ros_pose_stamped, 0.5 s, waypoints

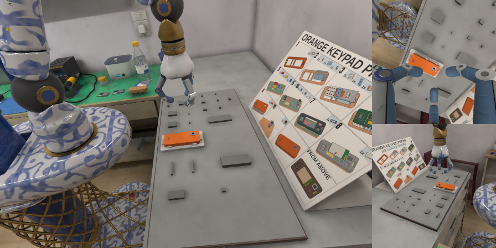R 426 -21 147, 0 0 -100, 98 -19 0, 49, tips 0 -32 134, 28 17 134, -28 16 133. Base. Camera 373 -513 453, 8 77 -63, 97 -21 -12
pose: {position: {x: 0.4257, y: -0.0213, z: 0.1471}, orientation: {x: -0.771, y: -0.636, z: 0.000, w: 0.001}}
gripper: {position: 0.0493}
thumb: {thumb_x: 0.0000, thumb_y: -0.0324, thumb_z: 0.1336}
index: {index_x: 0.0285, index_y: 0.0166, index_z: 0.1336}
middle: {middle_x: -0.0283, middle_y: 0.0162, middle_z: 0.1334}
base: {forward: 0.0000, left: 0.0000, turn_left: 0.000}

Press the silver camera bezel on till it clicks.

finished: true
